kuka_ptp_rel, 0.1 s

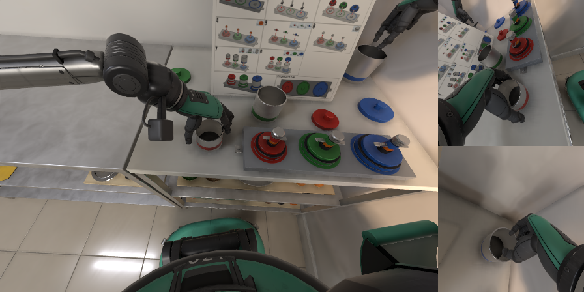R joints 103 63 -68 48 72 -68 6, 637 -615 128, 0 1 -100, 92 -39 0, 21, tips 15 22 124, 15 72 126, 6 43 74, -10 41 66, -21 39 59. L joints 109 43 -96 126 87 -48 7, 397 -26 37, 0 -1 -100, -23 97 -1, 90, tips 15 6 124, 21 -99 126, 4 -99 125, -12 -100 121, -28 -99 105. Torso joints 153. Base. Camera 181 -12 353, 49 -10 -87, -14 -99 3

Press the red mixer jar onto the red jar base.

R: GRIP(20.9)
L: PTP_REL {A1 0.40, A2 -0.21, A3 -0.17, A4 0.34, A5 -1.14, A6 -0.34, A7 1.38}
L: GRIP(86.0)
L: SET_thumb({thumb_x 0.0, thumb_y -4.0, thumb_z 0.0})
L: SET_index({index_x -0.1, index_y 1.2, index_z -1.0})
L: SET_middle({middle_x 0.0, middle_y 3.2, middle_z 0.0})
L: SET_ring({ring_x 0.0, ring_y 2.8, ring_z 0.0})
L: SET_little({little_x 0.5, little_y 3.7, little_z 1.4})
